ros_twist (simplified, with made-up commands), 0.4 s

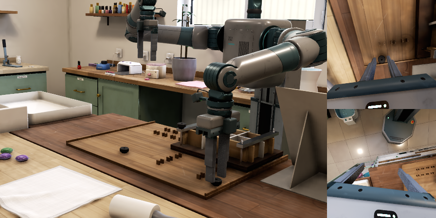R 468 -231 274, 0 0 -100, 0 100 0, 128. L 659 617 39, 0 0 -100, -94 -33 0, 40. Base. Camera 1249 1432 425, -46 -87 -21, -89 46 3

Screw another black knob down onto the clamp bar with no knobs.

right_twist: {linear: {x: 0.000, y: 0.000, z: 0.000}, angular: {x: 0.00, y: 0.00, z: 0.00}}
right_gripper: {position: 0.128}
left_twist: {linear: {x: 0.000, y: 0.001, z: -0.018}, angular: {x: 0.00, y: -0.01, z: 0.00}}
left_gripper: {position: 0.040}
cmd_vel: {linear: {x: 0.000, y: 0.000}, angular: {z: 0.000}}
